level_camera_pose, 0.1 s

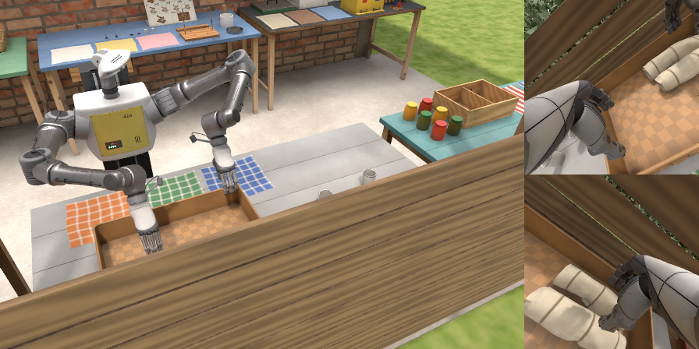R -356 1020 917, 0 100 -1, 42 -1 -91, 66, tips 12 10 134, 25 91 136, 6 91 136, -11 92 132. L -146 989 1186, -1 100 0, -43 0 90, 78, tips 11 -5 134, 25 -98 136, 7 -99 136, -11 -99 131. Base. Camera 1188, 0 62 78, 100 0 0
R411755479500600499542499409066t500500500i500500500m500500500r500500500 L463747547499600500457500590078t500500500i500500500m500500500r500500500 B500500500

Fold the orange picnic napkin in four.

R402755489500600500542500409052t501508500i500495500m500495500r500495500 L455748550500600500457500590060t502491500i500510500m500511500r500510500
